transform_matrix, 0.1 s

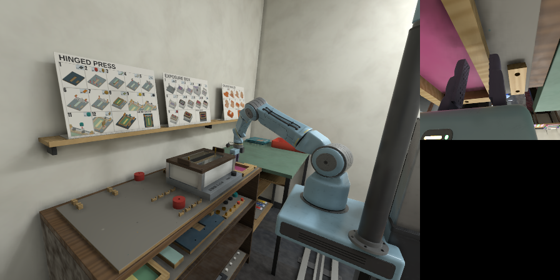R 596 -325 849, -1 0 -100, -2 -100 0, 29. Base. Camera 70 826 1254, 54 -82 -21, -83 -56 6
matrix: 1.000 -0.018 -0.005 0.596 -0.018 -1.000 -0.003 -0.325 -0.005 0.003 -1.000 0.849; gripper: 0.029
base: 0.000 0.000 0.000

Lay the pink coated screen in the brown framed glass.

matrix: 1.000 -0.016 -0.003 0.596 -0.016 -1.000 -0.004 -0.324 -0.003 0.004 -1.000 0.834
